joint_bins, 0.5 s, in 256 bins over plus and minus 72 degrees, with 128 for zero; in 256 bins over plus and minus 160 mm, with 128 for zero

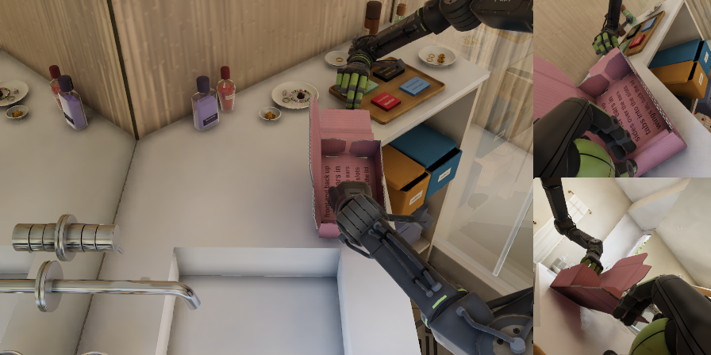R joints 62 51 -110 42 18 97 48, 452 -307 904, 10 81 -58, 5 57 82, 36, tips 15 21 124, 24 72 125, 6 72 125, -10 40 65, -21 39 59. L joints 56 50 -73 105 101 -44 -46, 424 80 919, 4 -25 -97, -13 96 -25, 5, tips 15 -37 125, 24 -56 126, 7 -56 125, -10 -40 66, -21 -39 59. Torso joints 469. Base. Camera 456 831 1715, 13 -72 -68, -98 -18 0

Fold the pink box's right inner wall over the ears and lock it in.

126 127 128 132 127 123 125 106 128 128 128 127 128 128 128 128 128 128 128 129 128 128 128 128 128 128 128 128 128 128 0 128 128 128 128 128 128 128 129 128 128 128 128 128 128 128 128 128 128 128
